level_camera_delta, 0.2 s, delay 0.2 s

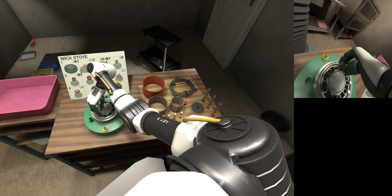R -259 627 410, -3 100 -9, -65 -9 -76, 0, tips 15 43 124, 24 57 126, 6 51 124, -11 43 56, -22 41 51. Base. Head -39 52. Camera 775, 0 79 62, 100 0 0

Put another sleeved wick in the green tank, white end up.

R500511500500500500500t502510496i498492497m500498499r500500500l501499500 B500500500 E500500
